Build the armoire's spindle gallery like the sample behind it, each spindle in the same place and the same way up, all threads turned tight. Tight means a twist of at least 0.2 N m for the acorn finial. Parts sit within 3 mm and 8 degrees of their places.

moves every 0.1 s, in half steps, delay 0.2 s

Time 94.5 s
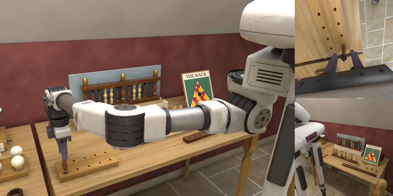C521 R424631442499600501549501413040e486565376

R500500500500500500460
hold
R500500500
hold
hold
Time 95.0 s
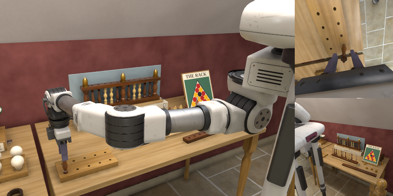C521 R424632442499600501549501413035e486566376

hold
R500496500
R502478500
R507458505
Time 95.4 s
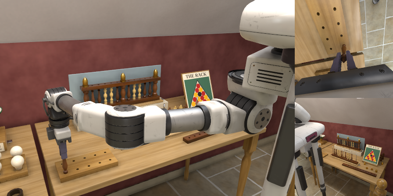C521 R424632442499600501549501413016e486566376

R533448527
R562452551e502476500
R582460567e499480506
R589468572
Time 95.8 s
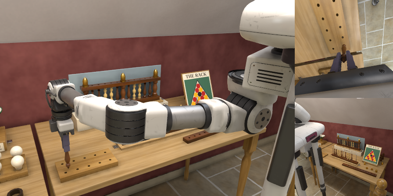C521 R428624445499600501549501413016e487562375

R591472575
R593474573
R591474573
R591472573
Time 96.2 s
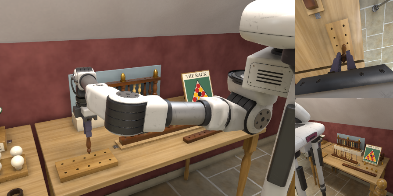C521 R446618459499600501549501413016e487558377

R591472573
R591474573
R591472573
R591474573
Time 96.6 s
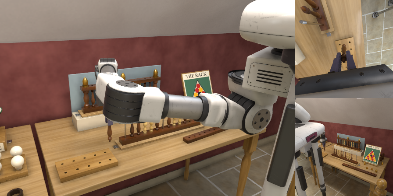C521 R465612474499600501549501413016e485553384

R591474573
R591474575
R591472575
R589472572
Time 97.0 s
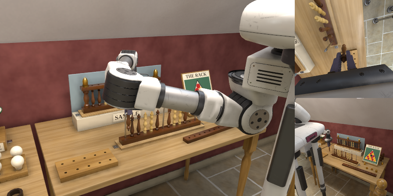C521 R484607488499600500549501413016e483549396

R589472572
R591474573
R591474573
R591474573
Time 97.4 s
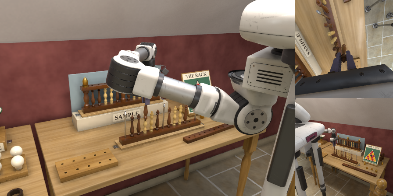C521 R502601503500600500549501413016e484545412

R591474575
R591474575
R591474573
R591474573
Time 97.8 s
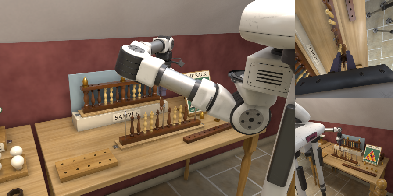C521 R521596518500600500549501413016e488541430

R589474572
R591474573
R591474573
R589480572
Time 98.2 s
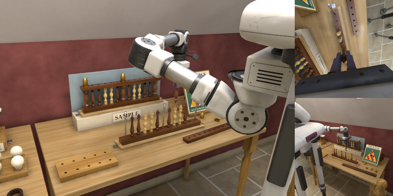C521 R539591532500600500549500413016e496538449

R582506567
R571540556
R544580534
R518606515
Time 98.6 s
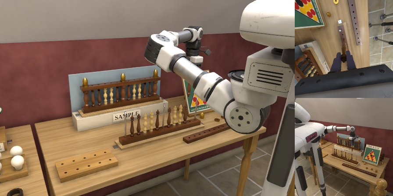C521 R557589546500600500549500413016e509537467

R502618500500500500500
R500616498
R500594498
R500568498
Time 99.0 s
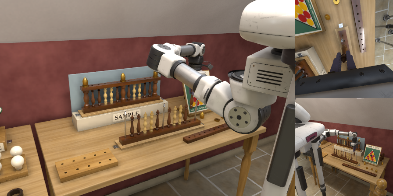C521 R561610549500600500549500413016e512546473

R500534498
hold
hold
hold
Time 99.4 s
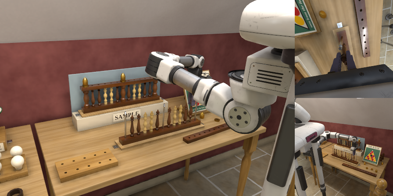C521 R561622549500600500549500413016e511553474

hold
R500508500
R502518500
R502524500
R500520500
R500520500
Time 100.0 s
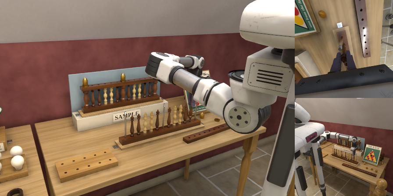C521 R561623549500600500549500413016e511554475

R500520498
hold
R500504500
hold
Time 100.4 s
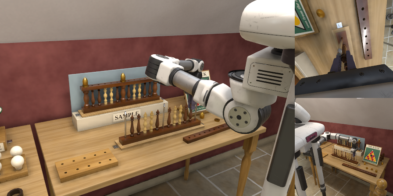C521 R561628549500600500549500413016e511556475

hold
R500500500500500500524
hold
hold
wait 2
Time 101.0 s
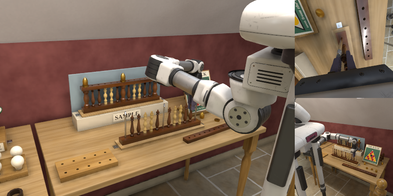C521 R561628549500600500549500413016e511556475

hold
R500496500
R500478500
R500454500
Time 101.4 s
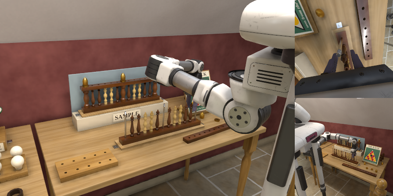C521 R561628549500600500549500413040e511556475

R500424502
R498406502
R500410502
R500434500
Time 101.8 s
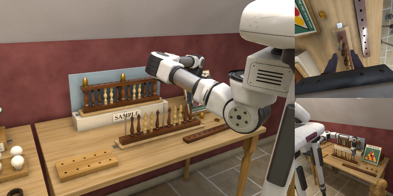C521 R561620549500600500549500413040e511552474

R500466500
hold
hold
hold
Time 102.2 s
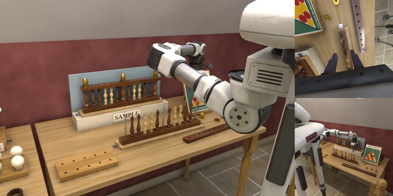C521 R561606549500600501549501413040e512545473

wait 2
B502497497
B505492491
B508484484
B511477478
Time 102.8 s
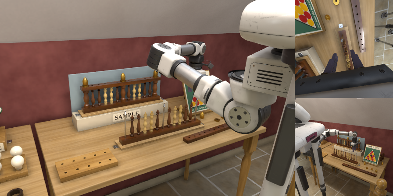C521 R562606549500600500549500413040e512545474

B515471473
B517466467
B519462463
B520459460
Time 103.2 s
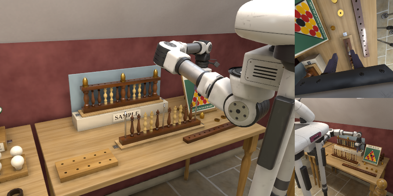C521 R574606561500600501544501410040e520545488

B522456458
B522455456
B522455456
B522456457
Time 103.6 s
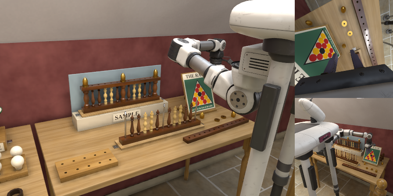C521 R599606583500600500534500406040e537545516

B521458459
B519461462
B517465466
B515470471
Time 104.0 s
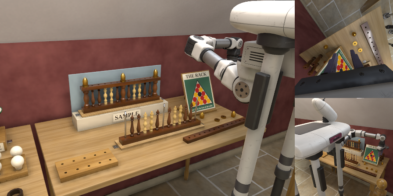C521 R629606603500600500522500403040e560545544

B513476476
B509482482
B506489489
hold
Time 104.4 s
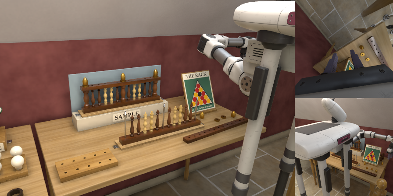C521 R652606615500600500514500401040e578545562

hold
hold
hold
hold
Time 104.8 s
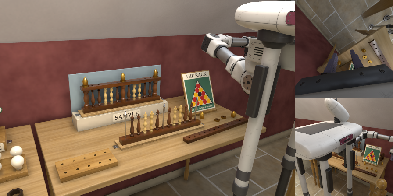C521 R657606617500600500512500401040e582545566

hold
hold
R485502510500500500512
R467506524500502502500
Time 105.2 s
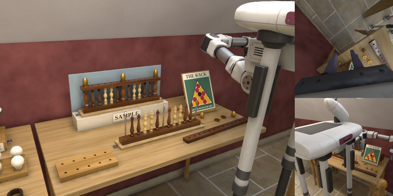C521 R657606617500600500512500401040e582545566

R440510542499502504500
R426514555499502504500
R413514563499502504500
R411516565499504504500
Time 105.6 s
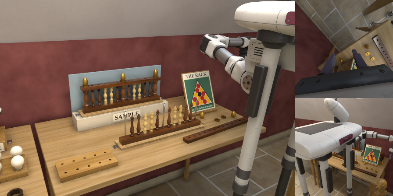C521 R649607623498600500511500401052e580546566

R409516563499504506500
R409516563501502506500
R409514563501502506500
R407516560499504506500
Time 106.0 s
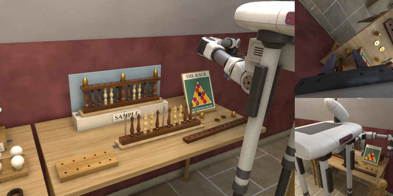C521 R631610636496600500509500400052e577550566

R406516556
R402514552501502504500
R399514545501502506500
R398514539501504506500
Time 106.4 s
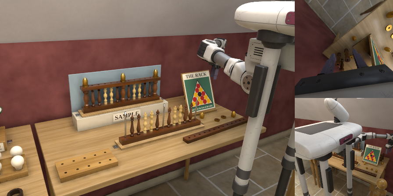C521 R612613648493600499507500400052e578554567

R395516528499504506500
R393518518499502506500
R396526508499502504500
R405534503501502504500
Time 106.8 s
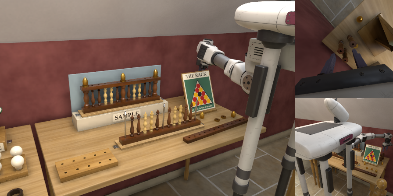C521 R591616656489599499505500400052e579557568

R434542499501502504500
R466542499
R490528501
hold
